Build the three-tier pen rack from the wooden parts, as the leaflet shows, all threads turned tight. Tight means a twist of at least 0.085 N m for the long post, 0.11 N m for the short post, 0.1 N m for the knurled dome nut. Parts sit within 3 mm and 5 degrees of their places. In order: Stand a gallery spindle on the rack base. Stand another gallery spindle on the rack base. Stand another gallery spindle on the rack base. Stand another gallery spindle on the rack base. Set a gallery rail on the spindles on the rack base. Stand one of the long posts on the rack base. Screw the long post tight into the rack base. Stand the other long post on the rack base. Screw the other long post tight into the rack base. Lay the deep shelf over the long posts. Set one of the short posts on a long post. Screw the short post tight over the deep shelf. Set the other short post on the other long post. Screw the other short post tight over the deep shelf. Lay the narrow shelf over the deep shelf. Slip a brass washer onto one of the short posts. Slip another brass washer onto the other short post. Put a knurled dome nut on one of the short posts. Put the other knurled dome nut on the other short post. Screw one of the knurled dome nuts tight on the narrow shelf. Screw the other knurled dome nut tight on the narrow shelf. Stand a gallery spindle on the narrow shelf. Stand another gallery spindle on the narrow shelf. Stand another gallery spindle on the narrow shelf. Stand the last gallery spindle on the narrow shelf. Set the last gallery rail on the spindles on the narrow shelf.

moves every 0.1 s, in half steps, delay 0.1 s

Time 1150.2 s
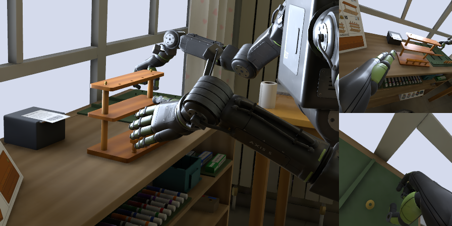C515 R481607733500600500410500544018t517524607i517570608m506544575r490540566l479539560e566567682 L514576513535557574592493462030t556396574i527356597m504346602r482355598l460377585e586575446

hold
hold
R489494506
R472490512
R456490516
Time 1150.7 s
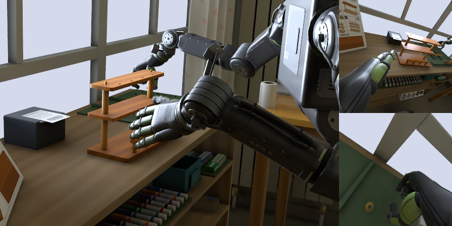C515 R477606734500600500410500544018t517524607i517570608m506544575r490540566l479539560e562565682 L514576513535557574592493462030t556396574i527356597m504346602r482355598l460377585e586575446

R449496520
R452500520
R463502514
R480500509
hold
